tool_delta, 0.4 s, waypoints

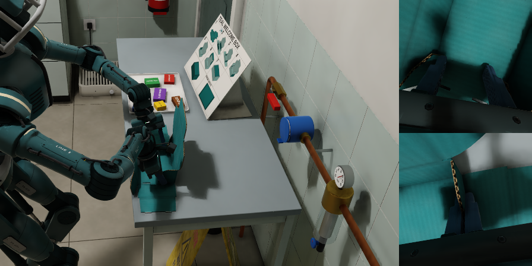R -37 1150 1241, 39 92 6, 16 0 -99, 2. L -74 1139 1393, 31 90 -32, -94 24 -24, 55. Base. Camera 1948, 5 60 80, 100 -7 0

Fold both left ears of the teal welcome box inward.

R493500513500496499498 L493498497501500500493 B500500500
